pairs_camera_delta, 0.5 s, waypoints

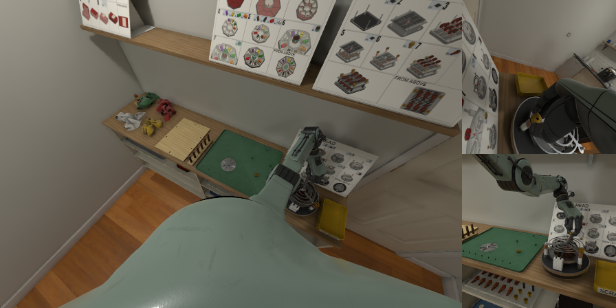R 453 121 877, 0 56 83, 36 77 -52, 19, tips 19 36 149, 32 74 151, 8 75 150, -13 48 80. Base. Camera 1807, 0 -56 -83

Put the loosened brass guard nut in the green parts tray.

position x=-1 y=+0 z=+1 rotation rx=-0.1 ry=-5.9 rz=-8.5 grip=-18 thumb thumb_x=+1 thumb_y=+11 thumb_z=-3 index index_x=-2 index_y=-9 index_z=-2 middle middle_x=-1 middle_y=-5 middle_z=-1 ring ring_x=+0 ring_y=+0 ring_z=-4 | base forward=+0 left=+0 turn_left=+0.0
